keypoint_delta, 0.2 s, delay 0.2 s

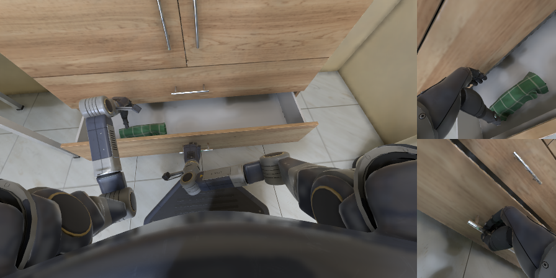R -92 748 286, -2 93 36, -9 -36 93, 2, tips 15 42 122, 19 59 126, 4 60 126, -13 62 122, -28 58 109. L -362 596 405, -14 99 -1, 9 0 -100, 92, tips 15 7 125, 21 -101 125, 4 -100 126, -13 -101 122, -28 -100 105. Base. Head -5 64. Camera 926, 0 90 44, 100 0 0

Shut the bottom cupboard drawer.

R500498495496499503497502495t505532481i501476489m500488495r501493498l501498500 L502447468502500493501502502t500500500i500500500m500501500r500500500l499500500 B500500500
